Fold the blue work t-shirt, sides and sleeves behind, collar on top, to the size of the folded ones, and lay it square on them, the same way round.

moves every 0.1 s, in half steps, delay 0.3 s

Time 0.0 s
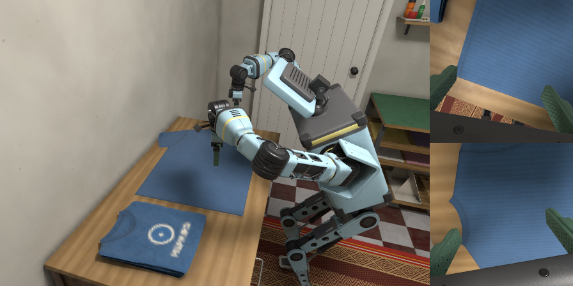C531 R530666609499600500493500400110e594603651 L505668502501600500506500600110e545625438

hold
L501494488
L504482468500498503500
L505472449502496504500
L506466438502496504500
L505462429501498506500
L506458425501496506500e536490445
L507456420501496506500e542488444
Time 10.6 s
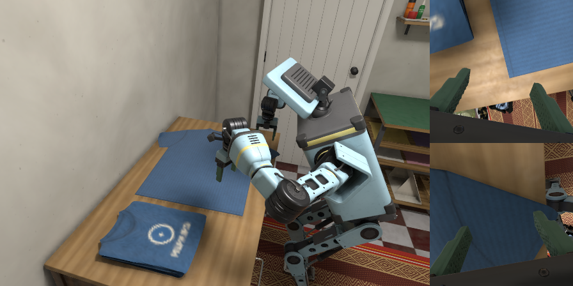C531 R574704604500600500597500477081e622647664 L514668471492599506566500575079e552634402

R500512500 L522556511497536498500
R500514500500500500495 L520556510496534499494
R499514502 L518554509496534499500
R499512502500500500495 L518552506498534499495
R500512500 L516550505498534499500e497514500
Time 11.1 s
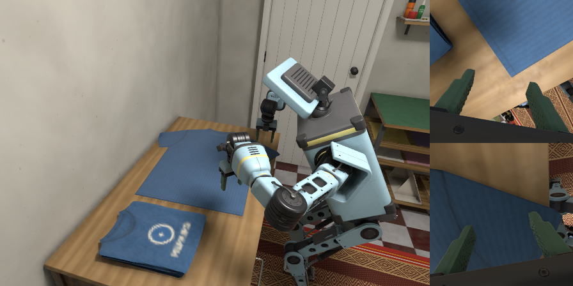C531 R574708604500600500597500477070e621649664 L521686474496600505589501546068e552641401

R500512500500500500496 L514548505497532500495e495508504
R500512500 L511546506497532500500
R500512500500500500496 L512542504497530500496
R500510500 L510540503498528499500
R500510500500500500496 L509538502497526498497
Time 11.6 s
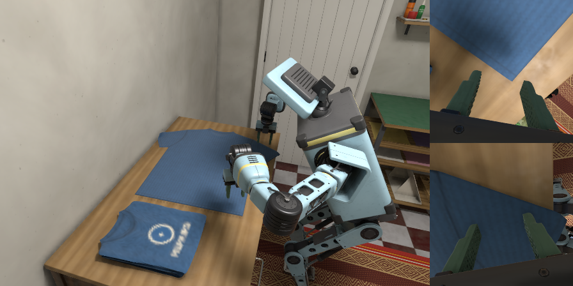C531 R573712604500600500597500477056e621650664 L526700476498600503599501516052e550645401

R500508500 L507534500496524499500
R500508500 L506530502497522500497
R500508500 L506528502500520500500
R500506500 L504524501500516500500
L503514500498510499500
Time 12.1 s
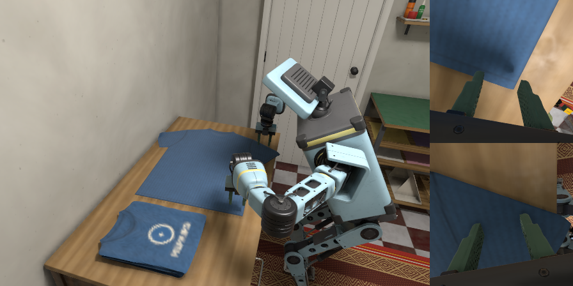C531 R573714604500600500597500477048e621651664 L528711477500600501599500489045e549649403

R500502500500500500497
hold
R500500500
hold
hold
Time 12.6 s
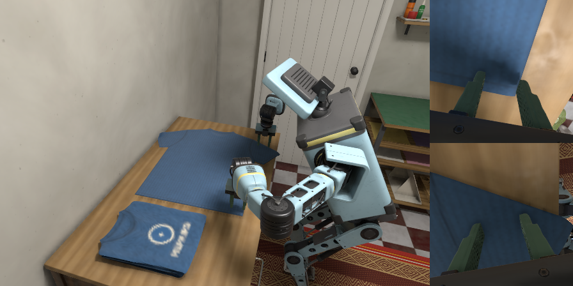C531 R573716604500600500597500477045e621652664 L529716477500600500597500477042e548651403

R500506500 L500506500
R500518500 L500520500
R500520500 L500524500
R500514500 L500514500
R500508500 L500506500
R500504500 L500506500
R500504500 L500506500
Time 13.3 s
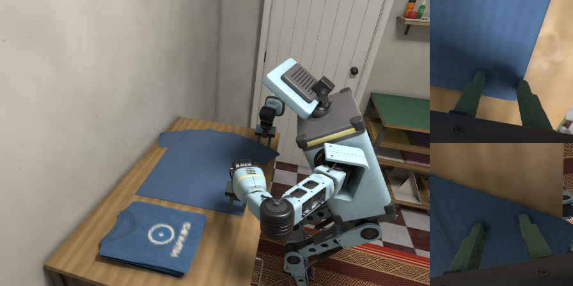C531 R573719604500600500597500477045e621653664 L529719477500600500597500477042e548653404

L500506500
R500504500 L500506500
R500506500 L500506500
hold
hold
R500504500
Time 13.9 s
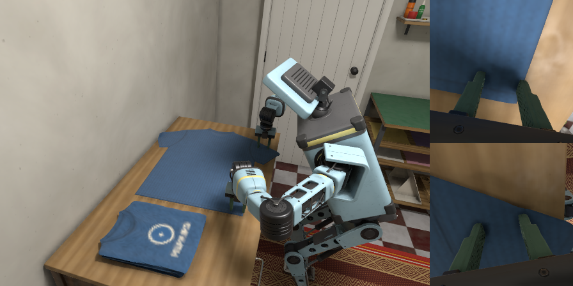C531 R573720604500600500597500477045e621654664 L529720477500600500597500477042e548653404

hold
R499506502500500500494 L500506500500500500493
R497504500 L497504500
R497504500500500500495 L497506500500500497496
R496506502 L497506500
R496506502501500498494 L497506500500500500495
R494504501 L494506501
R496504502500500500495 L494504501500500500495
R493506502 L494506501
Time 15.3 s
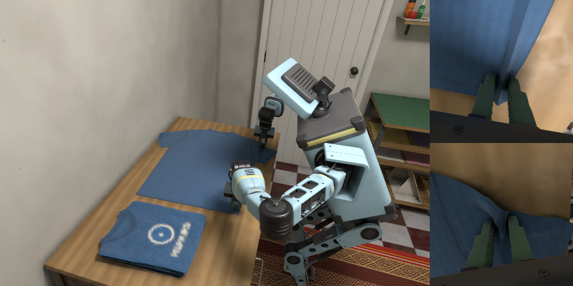C531 R572720605499600500597501478019e620654664 L527720478500600500597500477017e547653404

R495506504 L494506501
R496506502500500500497 L494506501498500499497
R494506501 L494506501
R494506501 L494506501
R493506502 L494506501
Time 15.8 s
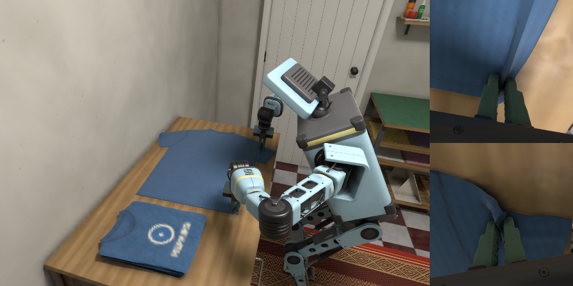C531 R571720605500600501597500478009e619654664 L526720478500600500597500478009e547653405

L494506501
hold
hold
hold
hold
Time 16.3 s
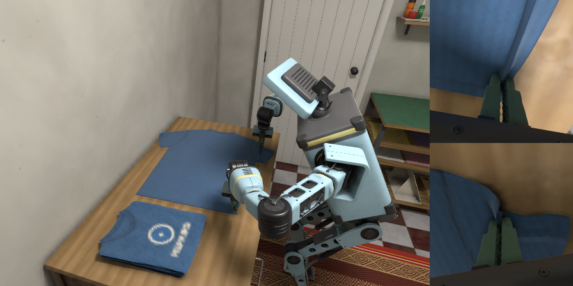C531 R570720605499600500597501478004e618654664 L526720478500600500597500478005e546653405

hold
R503500500 L503500500
R508494499498500499500 L510496497
R515490496 L515490496
R521486495 L519486494
R521490495 L521490495
R518496496 L519496494501500498500
R517500498501500498500 L516500495
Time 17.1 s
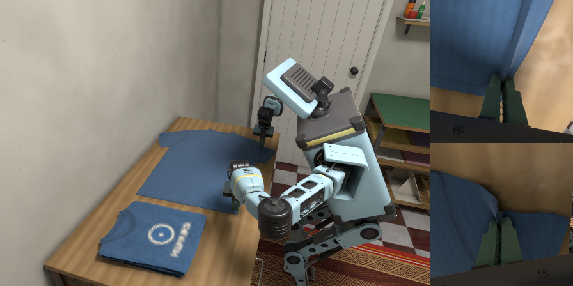C531 R571719605500600500597500477004e620653664 L527719478500600500597500478005e547653404

R512496497 L512498497
R501472498 L506490499
R489448502 L496480502
R482446504 L490476503
R476452505 L488476503
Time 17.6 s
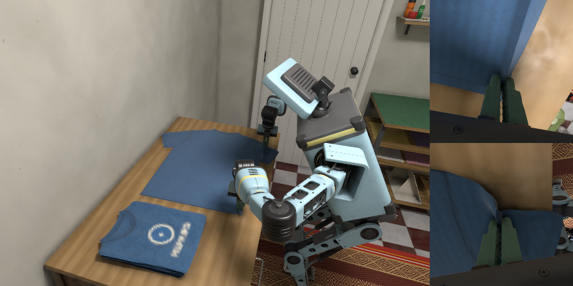C531 R576717604500600500597500477004e622653665 L532717477500600500597500477005e549653402

R472458507 L485478504
R467462508e481478496 L482478504
R463464510498500496500 L479480505498500496500
R460468510497500490500 L479484505497500490500
R454472511497500488500 L478486506497500488500
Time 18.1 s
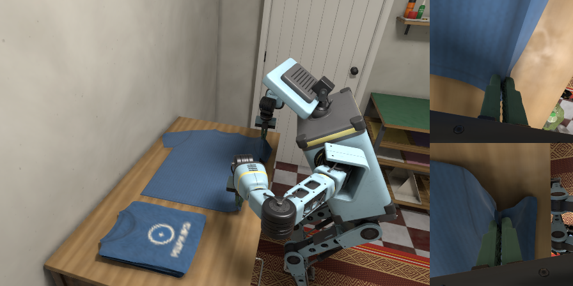C531 R571703605500600500597500478004e620649664 L530711477500600500597500477005e549651403

R452476511498500486500 L475488507498500486500
R452480511498500486500 L474490505498500486500
R449486512497500488500 L474492505497500488500e482488524
R449492512497500488500 L472494507497500488500e481492526
R452496511497500488500e454496481 L472496507497500488500e480496530
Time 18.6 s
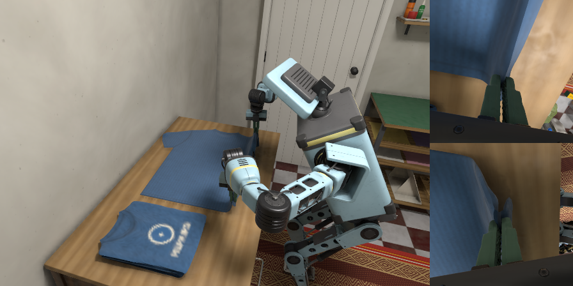C531 R561695607508600498597492478004e611644661 L524707479508600498597492477005e545649407

R470496507499500492500e472494487 L484498505e487498520
R490498503e492492494 L494500501498500499500e498502503
Le499502502
L500498500500500500500
hold
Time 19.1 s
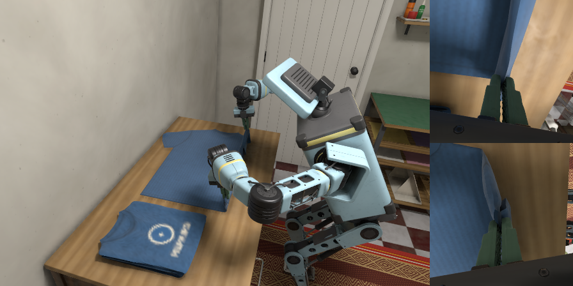C531 R547692610521598495595479478004e599643656 L517705480520598496595480478005e540647414

hold
hold
R500500500
hold
hold
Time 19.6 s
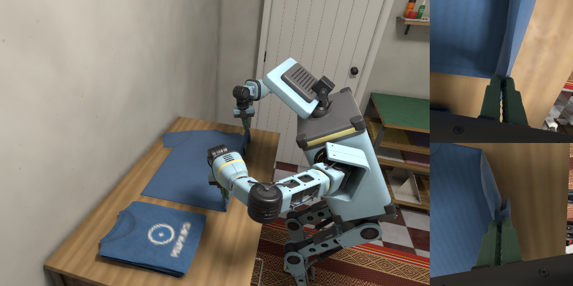C531 R547692610521598496595479478004e600643656 L517705480520598496595479478005e540647414

hold
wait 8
R488502503498500496500 L494502501500500497500
R476506505498500493500 L486504502498500493500
R468510506498500493500 L482504504497500490500
R464510508497500490500 L481504506497500490500
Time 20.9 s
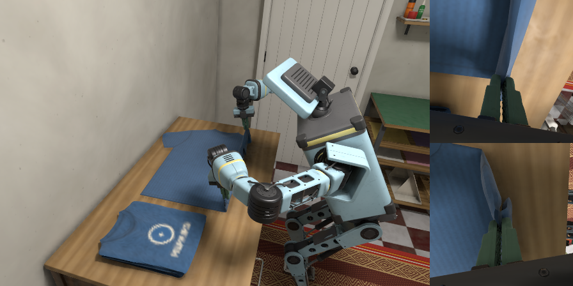C531 R547692610520598496595479478004e599643656 L517705480520598496595479478005e540647414

R460514510497500488500 L476506505497500490500
R460518510497500488500 L475508507497500488500
R457522511498500489500 L475510507497500488500
R457524511497500488500 L475512507497500488500
R458526509497500488500 L476514505497500488500
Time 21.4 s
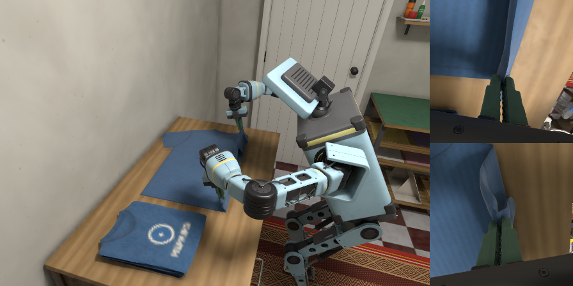C531 R538695613529595493593470479004e591645651 L512706481528596494593471478005e537649420

R461530509498500486500 L476516505497500488500
R464534508498500486500 L479516505495500486500
R467536508497500488500 L482516504495500486500
R472534507497500488500 L485516504497500488500
R476532505498500489500 L486516502497500488500
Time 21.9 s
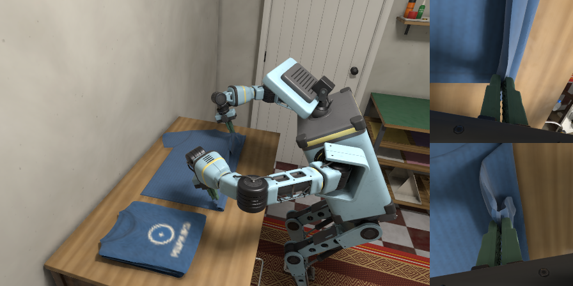C531 R526702615541591490588458480004e578649640 L505710483540591491589459479005e532652429

R482532504498500489500 L489514502498500489500
R486530502498500489500 L493514502497500490500
R489526502499500492500 L494512501496500492500
R493520502499500494500 L496510502498500493500
R499512502 L497506500
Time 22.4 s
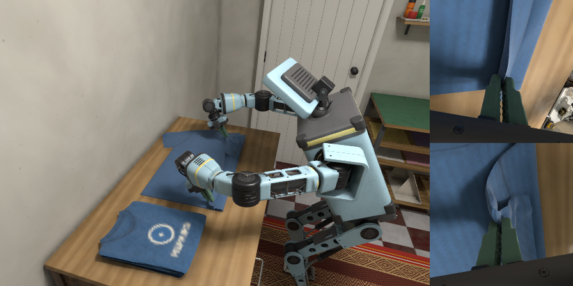C531 R519711617552585488583447481004e567656626 L501714484551585488583447481005e529656439

hold
hold
hold
hold
hold
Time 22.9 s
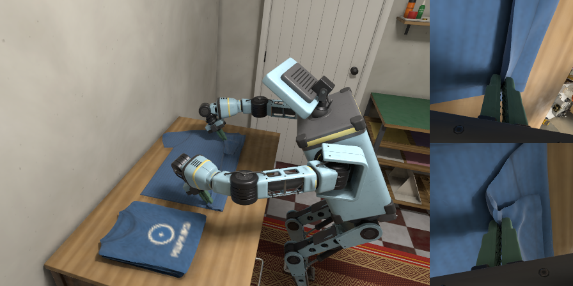C531 R518715617556582487580443481004e563660617 L500716484556582487580443482005e528658443

hold
R500498500500500500505 L500498500500500500504
R498496499500500500512 L500496500501500498511
R498496499 L500494500
R500496500500500500508 L500496500500500500508
R502496501 L500496500
R499494502 L500494500
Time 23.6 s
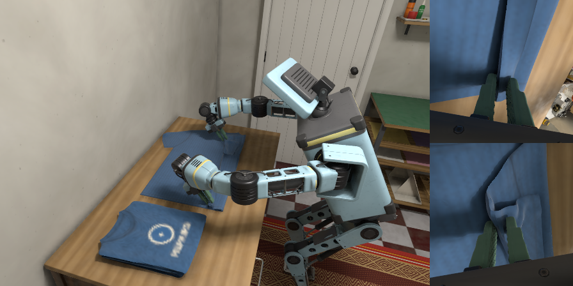C531 R517715617555582487580443481016e563660617 L500716484556582487580443482016e528657443

R494488501501500506500 L494488501501500506500
R489482502503498512506e513472530 L489482502502500514504
R486476505504500518500 L486474505504500518500e504470481
R485472504505500521503 L484472505506500522503
R482472504507500525500 L476470505507500525500
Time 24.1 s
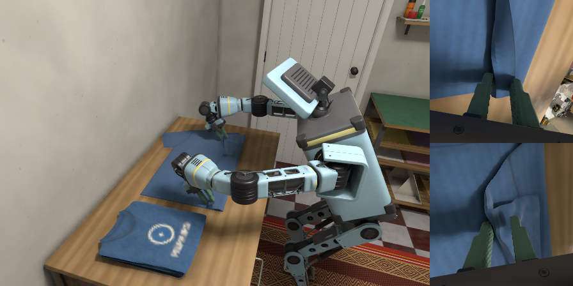C531 R517713617554583487581444481024e563658618 L499714484554583488581444481024e528656442

R481474506507500525504 L474472505507500525504
R477472508505500526500 L472470507507500525500
R475474507507500528504 L470472507505500526503
R478478506507500528500 L467476508507500528500
R478480506505500526503 L467478508508500526500
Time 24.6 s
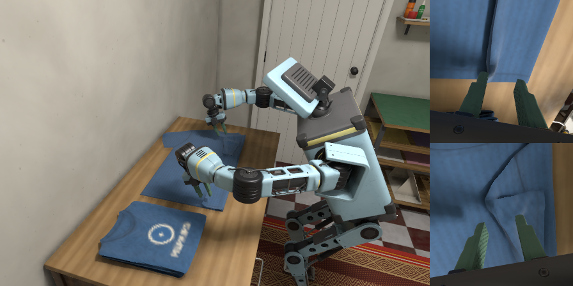C531 R512706618536593492591463479037e569650629 L494706485536593492591464479035e530649436

R478484506505500524500 L467482508505500524500
R479486505506500522500 L470484507505500521504
R482490504505500521500 L472488507506500519500
R485492504502500517500 L476490505505500516500
R490496503501500508500 L488494503
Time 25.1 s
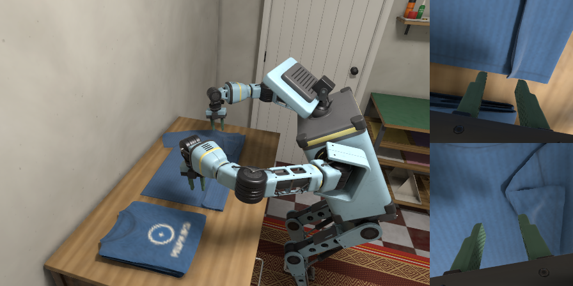C531 R506700620512599497597488478044e575645636 L485700487512599497597488478038e531645432

R497498500500500503503 L494498501500500503500
hold
R500500500
hold
hold
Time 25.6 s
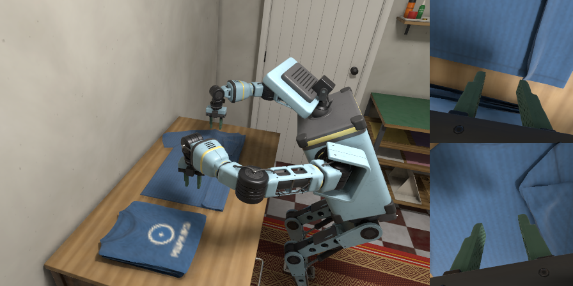C531 R503698621500600500598500478047e578644639 L480698489501600500597500478042e532645431

B504500500
B515500500
B529500500
B543500500
L494506501 B552500501
B556500501
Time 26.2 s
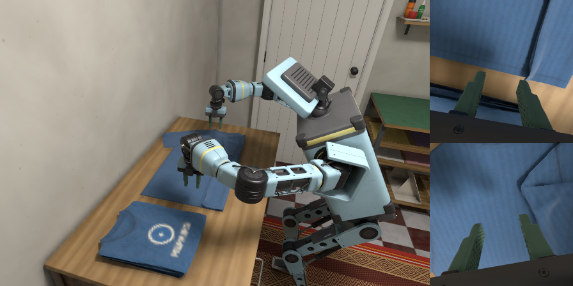C531 R501697621499600500598500478047e575644640 L479697489500600500597500478042e529645432

B555500500
B549500500
B538500500
B524500500
B509500500
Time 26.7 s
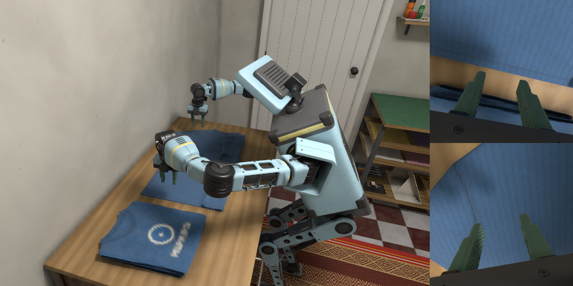C531 R473698627500600500598500478047e548644646 L451698495500600500597500478042e502645438

R507496498
hold
hold
hold
hold
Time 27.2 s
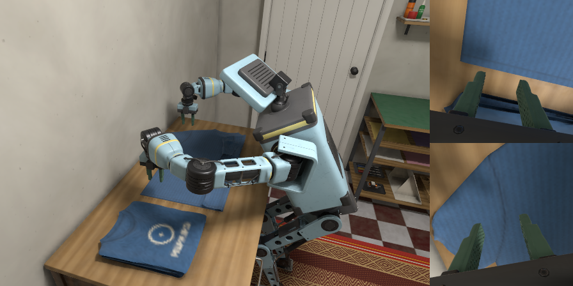C531 R462698630500600500598500478047e537644649 L440698498501600500597499478042e491645440

hold
hold
R485506504 L488506503
R468514509 L476514509500500500497
R460524510 L469524512
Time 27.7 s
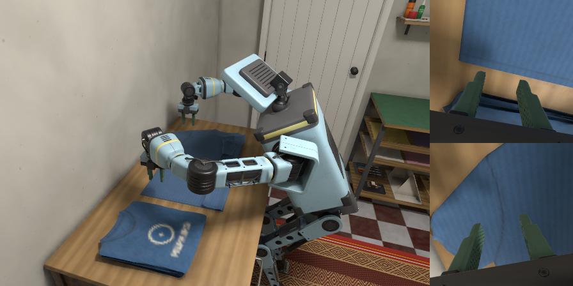C531 R463698630500600500598500478047e537644649 L440698498500600500597500478042e491645440

R457528511 L467528511
R459534512 L467534511
R462536511 L470538510499500502500
R468542509 L476542509
R475542507 L480542507499500502497
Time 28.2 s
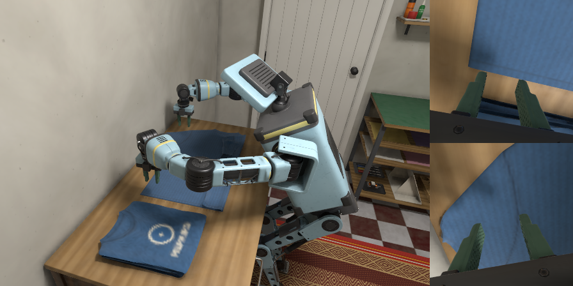C531 R454702632500600500598500478047e531647641 L434703500501600500598499478039e489647446

R484538505502502501500 L485540504
R489532504 L490532503
R493518502 L496520502
R498506499
hold
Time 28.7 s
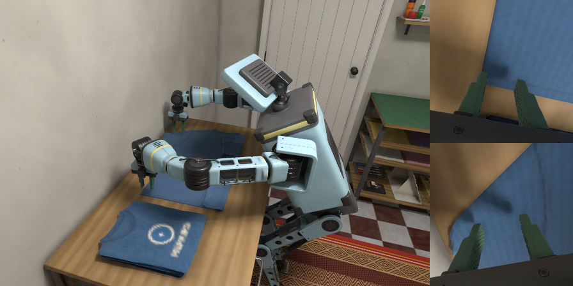C531 R446713634500600500597500478047e523654629 L427714502500600500598500478036e487653454

hold
R499502502 L500502500
R499514502 L500514500
R500524500 L500524500
R501520498 L500520500
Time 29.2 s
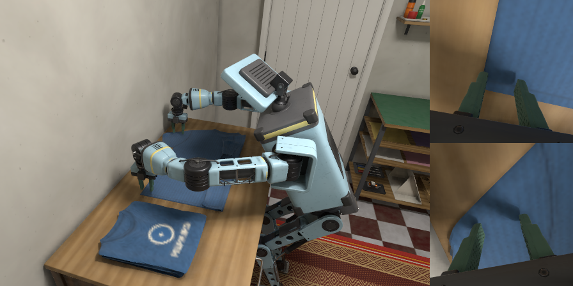C531 R446715634500600500597500477047e523656627 L427716502500600500598500478036e487654455

R500510500 L500510500
R500508500500500500497 L500506500
L500508500
L500508500
L500508500
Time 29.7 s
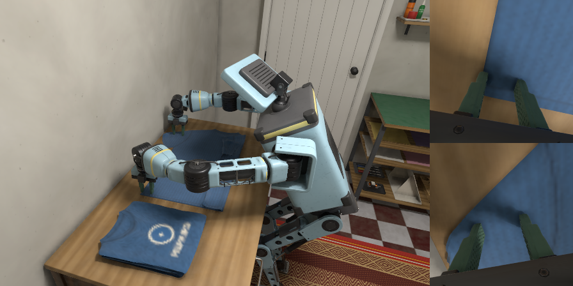C531 R446719635499600500597501477047e522657627 L427720502500600500598500478036e487656455

hold
R501508498
R501508498500500497503
R501508498500500497496 L500508500500502500495
R503508500 L501510498
R506508499500500500493 L504508498500500500494
R508508499 L504508498
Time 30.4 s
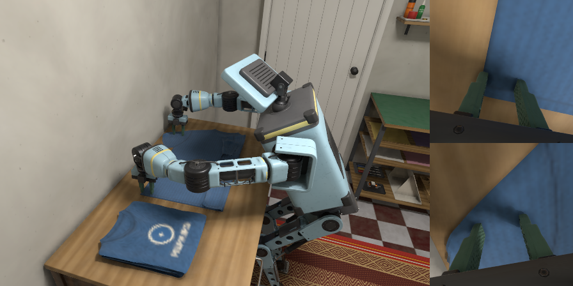C531 R446719635500600500597501477047e522658626 L427720502500600500598500478036e487657456

R508508499498500499495 L504508498500500500497
R508508499 L506508499
R507508500500500497495 L504508498500500500496
R508508499 L506508499
R508508499501500498495 L504508498500500500496
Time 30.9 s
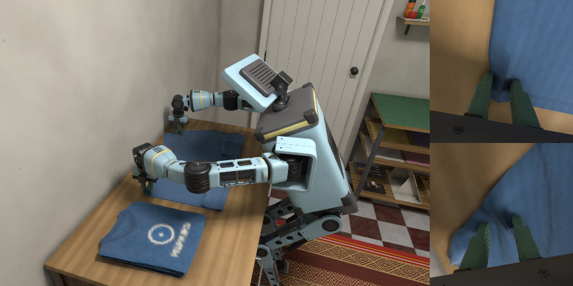C531 R447719634499600500597501477029e524657630 L428720502500600500597500477023e487657454

L504508498
R507508500498500499494 L504508498500500500496
R508508499 L507508498
R507508500501500498496 L504508498498498499497
R507508500 L504510498
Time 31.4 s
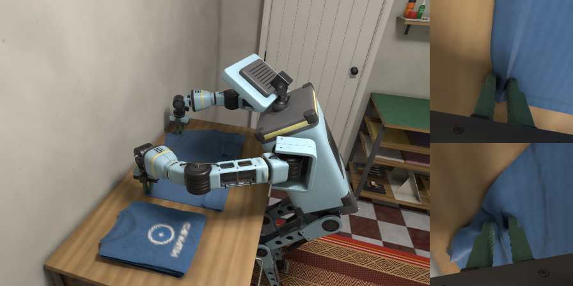C531 R448719634499600500597501477019e525657632 L429720502500600500597500477015e488657453

R507508500500500497497 L504508498500500500497
R508508499 L506508499
R508508499 L504508498
L504508498
hold
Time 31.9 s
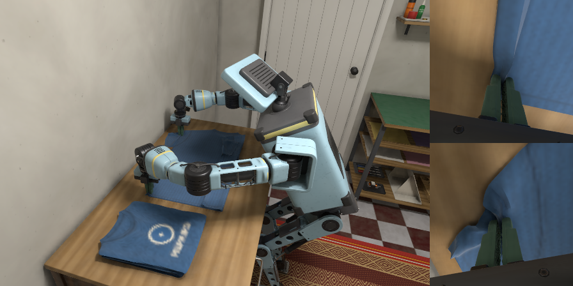C531 R450719633499600500597501477004e527657635 L430720501500600500597500478004e488657451

hold
hold
L501510498
hold
hold
L501508498
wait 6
L501510498
hold
hold
L501508498
hold
hold
hold
hold
hold
L501510498
hold
hold
L501508498
hold
hold
hold
hold
hold
L501510498
hold
hold
R502510501 L501508498
hold
hold
R502508501
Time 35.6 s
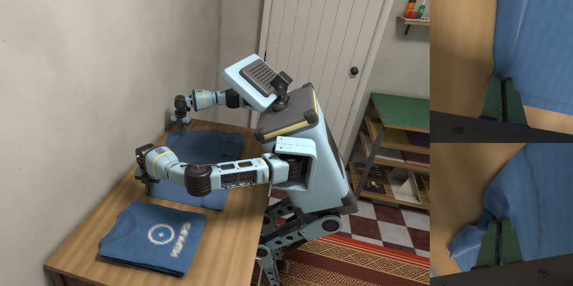C531 R451719633500600500597500477004e527657636 L430720501499600501597501477004e488657451

L501510498
hold
hold
L501508498
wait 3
L501510498
hold
hold
L501508498
hold
hold
L501510498
hold
hold
R504496501 L503502500498500499500
R504482501 L503494500497500498500
R504470501 L504484498
R507464498 L504476498
R512462497 L507474498
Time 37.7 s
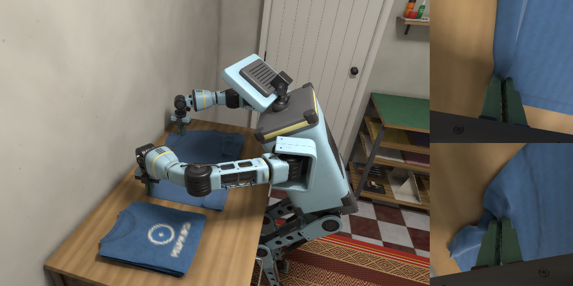C531 R451719633500600500597500477004e527657636 L431720501500600500597500477004e488657451

R515458496 L510474497
R520456497 L512474497
R525458493 L517474498
R530458493502500501500 L518474496502500501500
R536460492500500503500e533472537 L522474494502500504500
